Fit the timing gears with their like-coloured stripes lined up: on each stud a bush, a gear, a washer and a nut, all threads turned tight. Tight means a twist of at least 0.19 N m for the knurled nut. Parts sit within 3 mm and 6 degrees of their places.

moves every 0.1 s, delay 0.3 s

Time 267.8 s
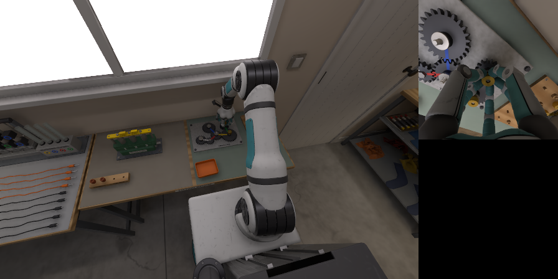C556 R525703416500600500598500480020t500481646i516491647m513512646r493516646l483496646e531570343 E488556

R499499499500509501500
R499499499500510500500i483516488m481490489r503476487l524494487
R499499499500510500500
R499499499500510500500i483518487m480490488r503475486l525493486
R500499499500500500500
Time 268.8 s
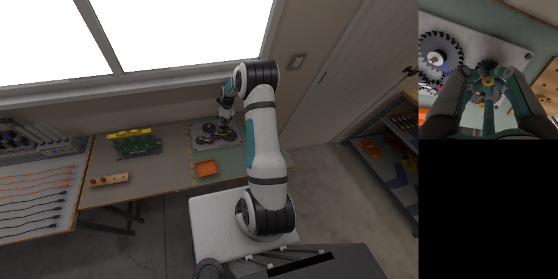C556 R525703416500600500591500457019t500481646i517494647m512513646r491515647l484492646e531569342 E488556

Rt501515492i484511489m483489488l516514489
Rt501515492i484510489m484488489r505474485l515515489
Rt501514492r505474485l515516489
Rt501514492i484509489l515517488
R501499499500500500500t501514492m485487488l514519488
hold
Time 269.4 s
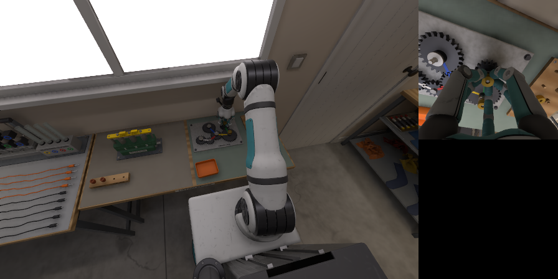C557 R525703417500600500591500458020t500482646i516496646m510514646r489515647l487487645e531570342 E488556

Rt501513492i484507490l514521488
Rt501513492r506473484l513522488
Rt501509496i490505495m490491493r507483491l511513493
R501499497500501500500t500502500i498501499m497498499r501495499l503503499
Rt500499500i501500500m500501500r499500500l500499500
R501499497500501501500r499500500l499500500
Rt500499499i500501499m499501499r499500499
Ri500501499m499501499r499500499l499501499
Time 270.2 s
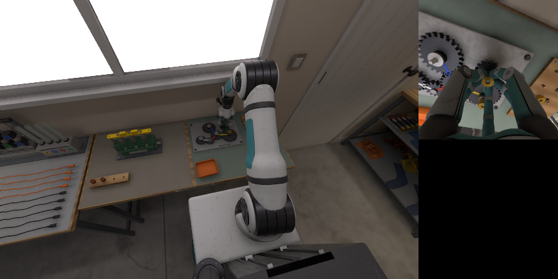C557 R525703417501600500590499457022t500482647i517495647m511514647r490517648l486487646e531570342 E488556

Rt500497499i502500498m501503499r497503499l496500499
Rt500494500i506499499m503505500r496505500l492501500
Rt500494500i507498499m503505500r497504500l491503501
Rt500497501i505498500m502503501r498502500l494504502
R501499500501500500500i502499500l497504501
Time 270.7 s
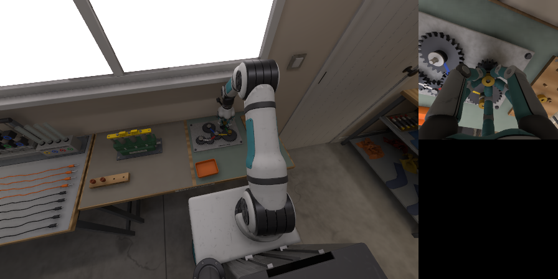C556 R525703416500600500590500457027t500479646i520494646m512517646r487518647l484487645e531569342 E488556

R501497499502500500500i499499501
R501493499502500501500
R500488499
R503487499500497500500
R508488499500491499500
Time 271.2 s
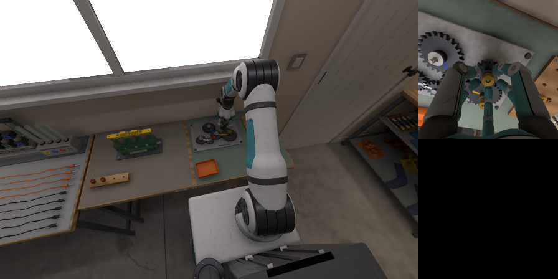C556 R525702416500600502590501457035t500474647i525492646m515521647r485521647l476491646e531568341 E488556

R514491499500482499500
R520493498499470500500
R525495499499461500500
R528497499499457499500
R529498498499455499500
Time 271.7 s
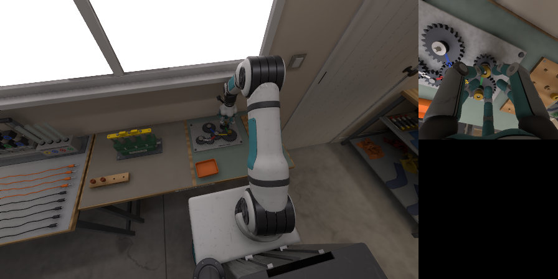C556 R529696416500600502597501477035t500474647i524492647m515521647r485521647l476491646e534565339 E488556

R529498498499455500500
R529499498500455500500
R529499498500454500500
R529499498500454500500
R529499498500455500500
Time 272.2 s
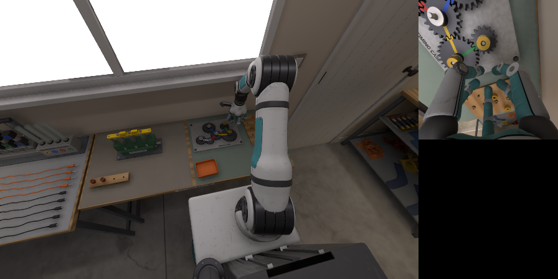C556 R545695415499600500583501556035t500474647i524492647m515521647r485521647l476492646e542565339 E488556

R529500498500455499500
R528500498500454499500
R527500498500453500500
R525501498500454500500
R520502499501457500500
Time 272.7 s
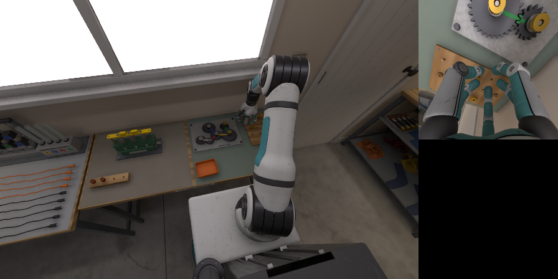C556 R561695415500600500510500600035t500474647i524492647m515521647r485521647l476492646e549565339 E488556

R514502499500463500500
R508502499500474500500
R504502499500485500500
hold
hold
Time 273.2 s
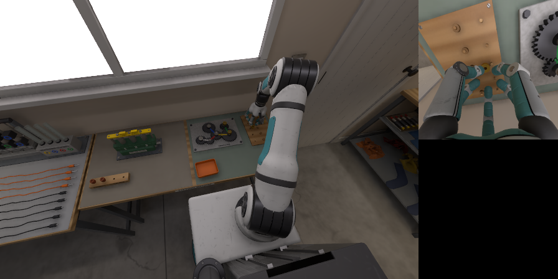C556 R571697414500600499437500577035t500474647i524492647m515521647r485521647l476492646e554567339 E488556

R500499499
hold
hold
R499499499
hold
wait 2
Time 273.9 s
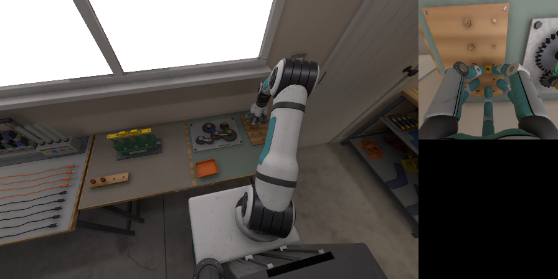C556 R572697414500600499430500572035t500474647i524492647m515521647r485521647l476492646e554568339 E488556

R500505499501499500500
R500511499
R501517500
R501519501
R500519500
R500516499
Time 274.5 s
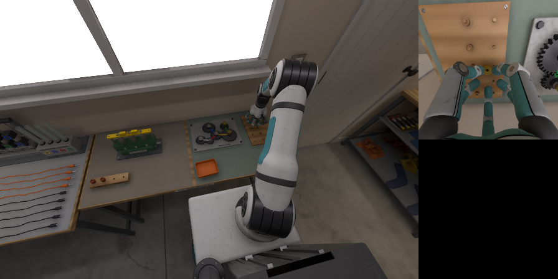C556 R572701414500600500430500571035t500474647i524492647m515521647r485521647l476492646e554570341 E488556

R500512499
R500508499
hold
hold
hold
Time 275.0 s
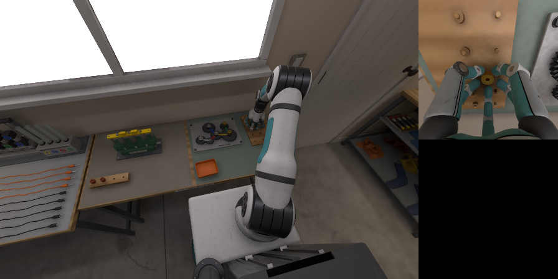C556 R572710415500600500430500571035t500474647i524492647m515521647r485521647l476492646e555576344 E488556

Rt500504500i496501500m498497500r502496500l503502500
Rt500505500i495502500m497495500r503495500l504502500
Rt500505500i495502500r503495500l504502500
Rt500505500i495502500m497495500r504495500l505502500
Rt500505500i495502500m497495500r504495500l505502500
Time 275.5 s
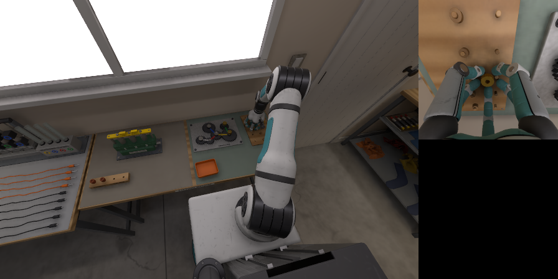C556 R572711414500600500430500571030t500477647i522493647m514519647r486519647l478493647e555576344 E488556

Rt500501500i495502500m496495500r501499499l505502500
Rt500503498i496501498m497496498r503495497l504501498
Rt500508495i489504493m493491493r507489493l510503494
Rt500513493i483505489m490486489r512484489l517505489
Rt500510495i487504492m492489492r509488492l513505492
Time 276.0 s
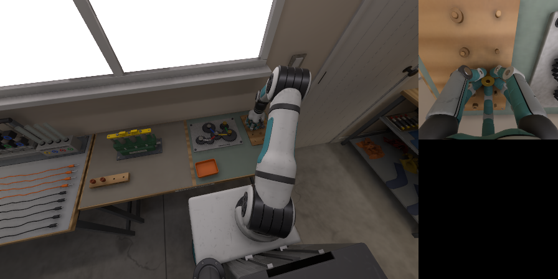C556 R572711415500600500430500571023t500480647i518494648m511515648r488516648l481494648e555576344 E488556

Ri488504493
hold
hold
R500494499
R499487499500498499500
R495477498500491499500
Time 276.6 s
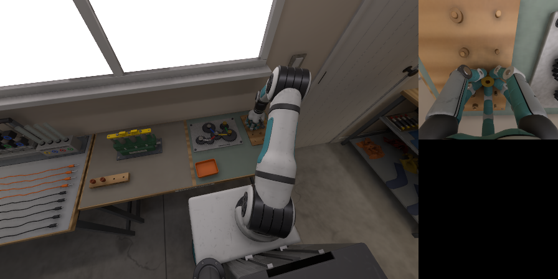C556 R572711414500600500430500571020t500481646i517494646m510514647r489515647l482494646e555576344 E488556

R490470496500481500500
R481472493500470500500
R471478491500461500500t500510495i487504493r509487492l513505493
R461486489500456500500t500511495i485504492m491488492r510486491l515506492
R455492487500455500500t500512493i484505490m490486490r511484489l517506490
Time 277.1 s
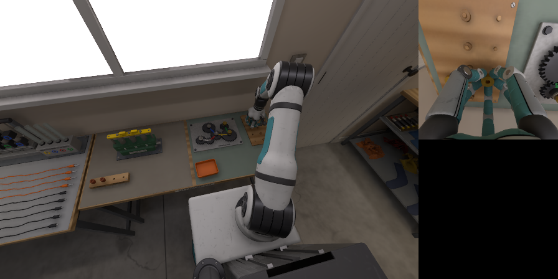C556 R569700414500600500416500555020t500481646i517494646m510514647r489515647l482494646e552567339 E488556

R453497486499455500500t500513493i483505490m489486490
R454499486499455500500
R454499486500455500500l518506490
R454499486500455500500
R454499486500454501500
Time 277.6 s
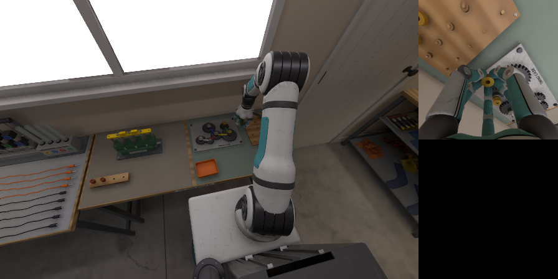C556 R546695408501600500404501474020t500482646i516494646m510514646r489515647l482494646e540560335 E488556

R454500487500455501500
R458501488500458500500
R465503489500461500500
R477504492500471501500
R488504495500483501500
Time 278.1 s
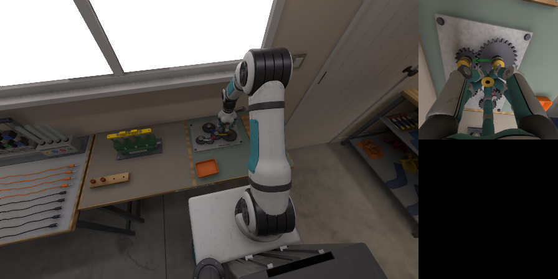C556 R520696401501600500458501409020t500482646i516495646m510514646r489515647l482494646e527557332 E488556

R496502498500492500500t500511495i486504492m491488491r510486491l515506491
Rt500509496i488503494m492490493r508488493l512505493
R501499500500500501500
hold
R501499499
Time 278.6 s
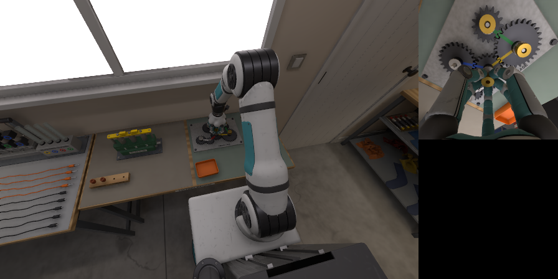C556 R510698398501600500496500400020t500482646i516494646m510514646r489515647l482494646e524558332 E488556

hold
R501501499
R502503499
R502504499
R501504500
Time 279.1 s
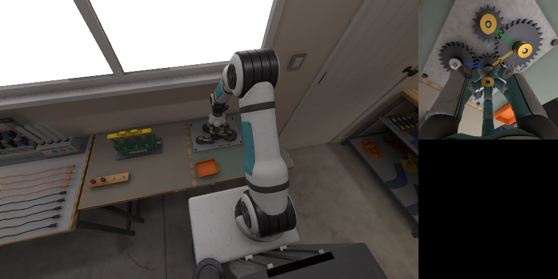C556 R510698398500600500496500400020t500481647i517494646m510514646r489515647l482494646e524558333 E488556

R501504500
R501504499
R501505499l513506493
R501504499
Rt500510495i487504493m492489493r509487492l514506492
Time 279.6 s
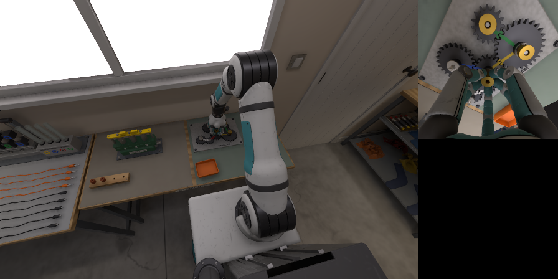C556 R511701398500600500495500400020t500482647i517494646m510514646r489515647l482494646e524560334 E488556

R500500499t499511494i485504492m491488492r510485491l515506491
Rt499512493i484505490m489486490r511484489l517506490
Rt499513493i483505490
R500500499500501500500l517507490
R500500499500508500500
R499500499500516500500
R499500499500527500500
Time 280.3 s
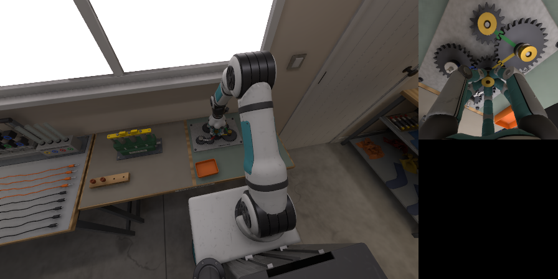C556 R511702398500600500495500400020t500482646i517494646m511514646r489515647l482494646e524560335 E488556

R500500499500537500500
R500500499500545500500
R500500499500550500500i483506490m487487490r510483489l517505490
R500500499500551500500
R500500499500551500500
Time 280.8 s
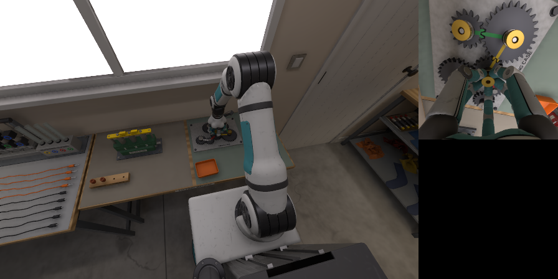C556 R511702398500600500441500419020t500482646i517494646m511514646r490515647l482495646e523560335 E488556

R500500499501551500500
R500500499501551501500
R500500499500552501500
R500500499500552500500
R500500499500551500500
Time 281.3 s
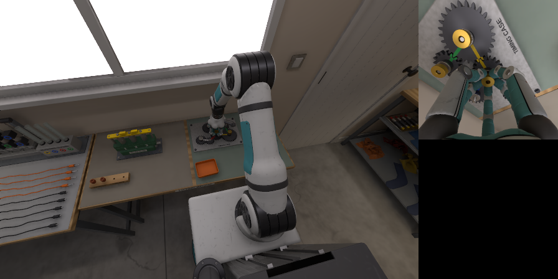C556 R510702398500600501400500502020t500482646i517494646m511514646r489515647l482494646e523560335 E488556

R500500499500551501500
R501500499500551501500
R501500499500551500500
R500500499500551500500
R500500499500551500500
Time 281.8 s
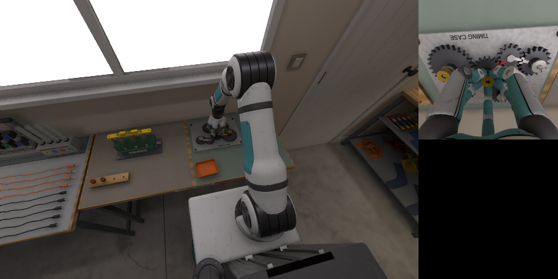C556 R510702398500600500446500584020t500482646i517494646m511514646r489515647l482494646e523560335 E488556

R501500499500551500500
R501500499500551501500
R501500499500551501500
R500500498500551500500
R500500498500551500500
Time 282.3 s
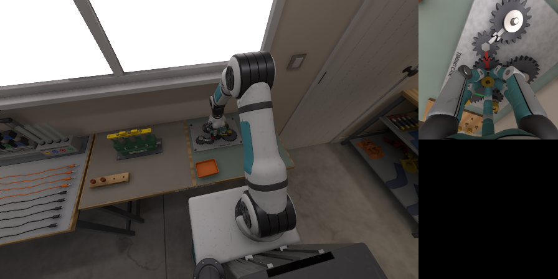C556 R510702398500600500540500592020t500482646i516494646m510514646r489515647l482494646e523561335 E488556

R500500498500551500500
R501500498500551500500r512484489
R500500498500550500500
R500500498501550500500
R500500498501551500500
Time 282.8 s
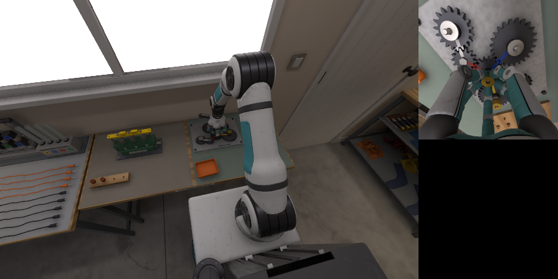C556 R510702398500600500598500518020t500482646i516495646m511514646r489515647l482495646e523561335 E488556

R500500498500551501500
R500500498500550501500
R500500498500544500500
R500500498500536500500
R500500499500521500500
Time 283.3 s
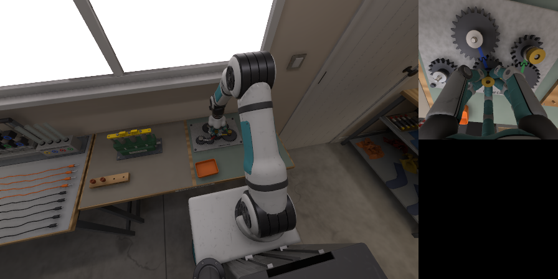C556 R510702398500600500571500429020t500482646i517494646m511514647r490515647l482495646e523560335 E488556

R500500499500507500500
Ri483506490m486487489r510483489l517504490
hold
R501499499500500500500
hold
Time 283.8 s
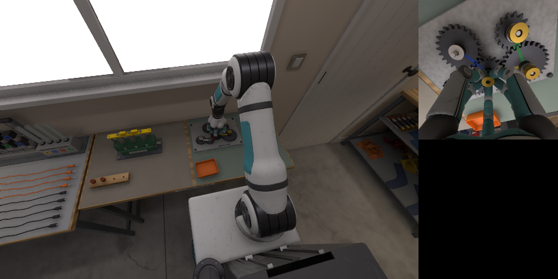C556 R511702398500600500542500409020t500482646i517494646m511514647r489515647l482495646e523561335 E488556

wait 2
R500500499t500511494i485505491m489488491r510487491l515505491
R499500499t500505498i494502497m495495497r504494497l506502497
R499500498500495500500t500499500i500499500m500501500r499500500l499500500
R499501498500485500500
R500501499500469500500t500499500i500499500m500500499r499500500l499500500
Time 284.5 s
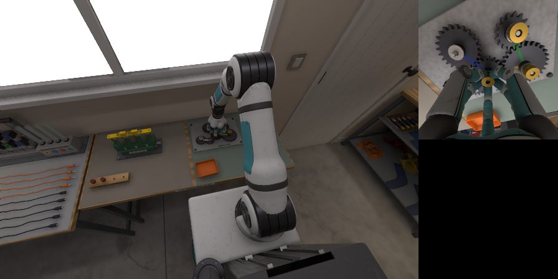C556 R511702398501600500542500409021t500482646i517495646m510515647r489515647l482494646e523561335 E488556

R500500499500455500500i500500499m500500499r500501500l499500500
R500499499500449501500t500498500i501499499m501501500r499502500l498499500
R501499499500448501500t500496500i503499499m503502500r498504500l496499500
R501499499500449500500i503498499m503502499l497499500
R501499500500449500500i502499500
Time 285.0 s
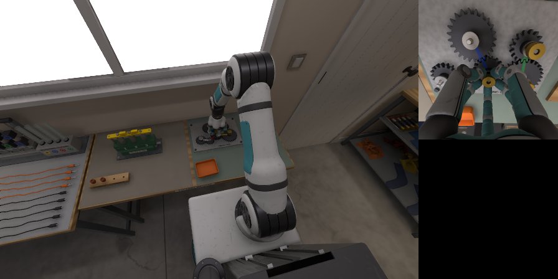C556 R510703398500600500588500452025t500480647i520494647m512518647r487516647l481493646e523561335 E488556

R501499500500448500500m501501500
R501499499500448500500i501500501
R501499499500448500500l499500500
R501499499500449500500t500499500r500500499
R501499499500449500500
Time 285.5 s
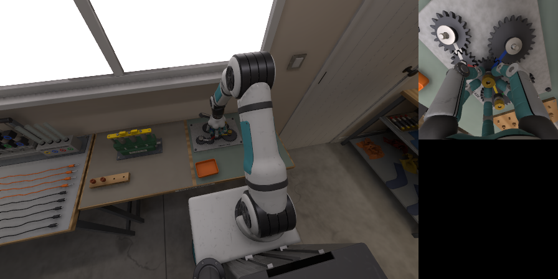C556 R510703398500600500592500539032t500476647i523493646m514520646r485519647l478492646e523561335 E488556

R501499499500448500500
R501499500500448500500
R501499500500449500500
R501500499500449500500
R501500499500448500500
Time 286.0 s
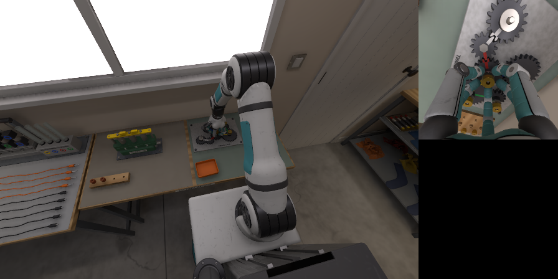C556 R510702398500600500508500600033t500475647i523493647m514520647r485519646l477492646e523561335 E488556

R501499499500448500500
R501499499500448500500
R501499499500448500500
R501499499500449500500
R501499500500449500500
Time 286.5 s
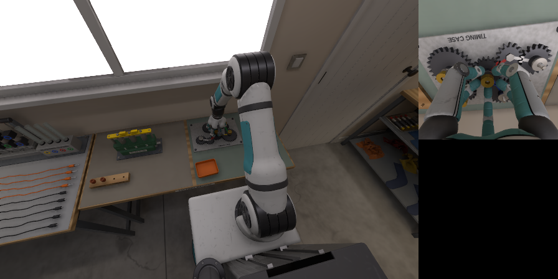C556 R510703398500600500421500561033t500475647i523493647m514520647r485519646l477492646e524561335 E488556

R501499500500448500500
R501499499500448500500
R501499499501449500500
R501499499501449500500
R501499499500448500500
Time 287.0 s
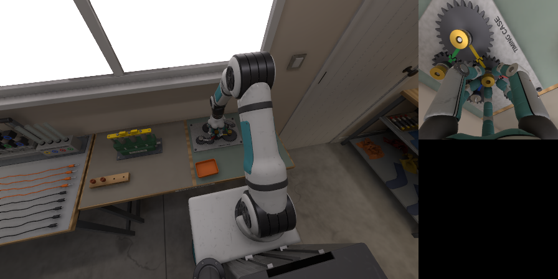C556 R510703398500600500405500467033t500475647i523493647m514520647r485519646l477492646e524561335 E488556

R500499499500448500500
R501499499500453500500
R501499499500459500500
R501499499500473500500
R501499499500489500500
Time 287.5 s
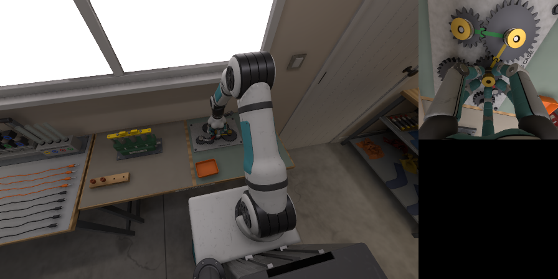C556 R510703398500600500465500406033t500475647i523493647m514520647r485519646l477492646e523561335 E488556

hold
hold
hold
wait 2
R502499500
hold
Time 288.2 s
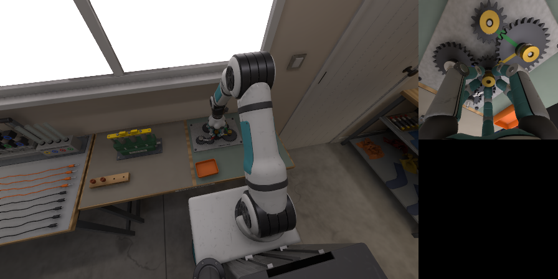C556 R510703398500600500497500400033t500475647i523493647m514520647r485519646l477492646e523561335 E488556

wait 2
R500498498500501500500t500503500i497501500m499498500r501499500l501501500
R500498498500503500500t500505500i494501500m497496500r503497500l504501500
R501498499501509500500t500505500
R501499500501516500500t500506500i494502499m497496500r503497500l504501500
R501499499500530500500t500501500i499500499m497496500r503496500l504501500
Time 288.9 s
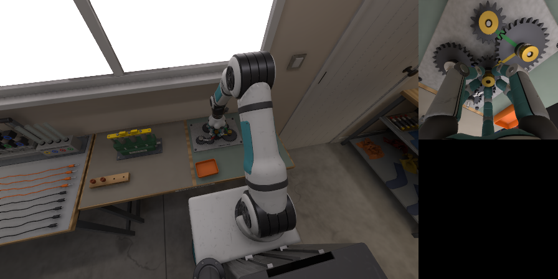C556 R510702398500600500495500400030t500478647i521493647m513519647r486519646l478493646e523560335 E488556

R501499499500544500500m498498500l504502500
R501499499500550500500t500502499i498501499m499499499r500499500l500501500
R501499499500551501500t500508496i491504496m495494496r503495496l506502496
R501500499500552501500t500513494i484506492m491488492r507489493l513502492
R501499499500552500500t500516492i481507489m489484489r510485490l518503489
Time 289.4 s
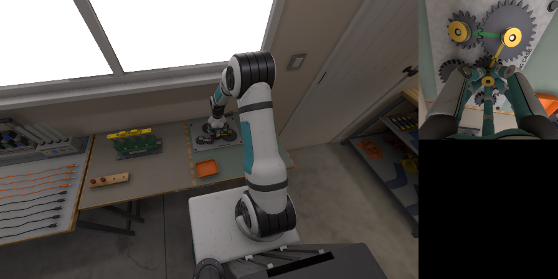C556 R511702398501600500436501423023t500479648i519493647m512515647r489516647l481495647e523560335 E488556

R500499499500551500500r510486490
R500499499500551500500
R501498499500551500500l517503491
R501498499500551500500
R501499499501552500500
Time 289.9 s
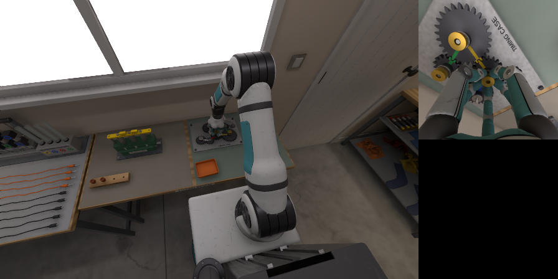C556 R510702398500600500401500511020t500482647i517494646m510515646r489514646l482495646e523560335 E488556

R501499499501552501500
R501498499500551501500
R501499499500551500500
R500499499500551500500
R500498499500551500500i482505490m491484490l517502491
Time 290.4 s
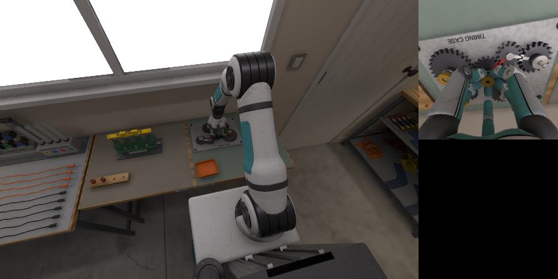C556 R511702398500600500454500589020t500482647i517494646m510515646r489515646l482495646e524560335 E488556

R501499499500552500500
R501499498501552500500
R500499498501551500500
R500499499500551501500
R500499499500551501500
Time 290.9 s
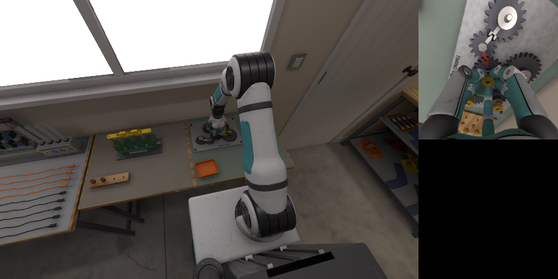C556 R511702398501600500549500587020t500482647i517494646m510515646r489515646l482495646e523561335 E488556

R500499499500551500500
R500499499500552500500
R500499499500552500500i482505490r510486490l518501490
R500499499500551500500
R500499499501551500500
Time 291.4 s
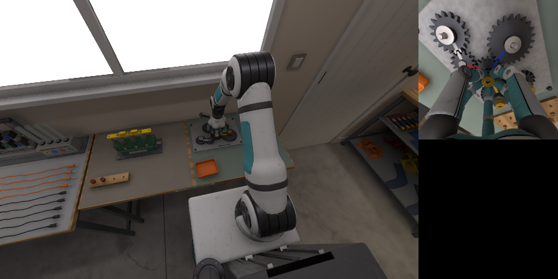C556 R511702398500600500600500507020t500482647i517494646m510515646r489515646l483495646e523561335 E488556

R500499499501551500500
R500499499500547500500
R500499499500541500500
R500499499500527500500
R500499499500511500500
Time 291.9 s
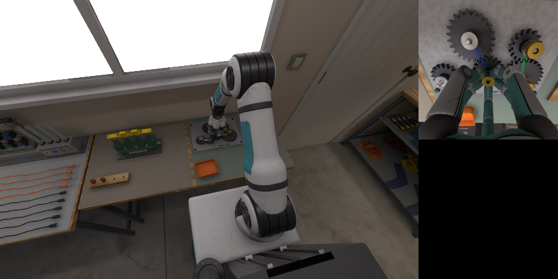C556 R511703398500600500563500423020t500482647i517494647m511515646r490515646l483495646e523561335 E488556

hold
hold
R500499499500501501500t500509496i488503494m494489494r506491495l511500495
Rt500502499i497501499m498497499r502498499l503500499
R500499499500494500500t500499500i501500500m500501500r499500500l499500500
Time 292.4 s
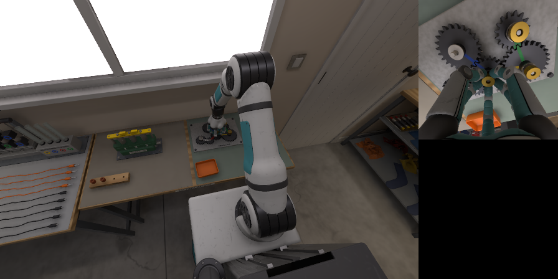C556 R511703398501600500542500409020t500482647i517494647m511514646r490515645l483495646e523561335 E488556

R500499499500484500500r499500500
R500499499500469500500t500500499m500500499r499501499l499500499
R501499500500455500500t500499499i500499499m501500499
R501499500500449500500t500497499i502498499m503502499r498504499l496499500
R501499499500448500500t500495500i504498499m504503500r497504501l496498501
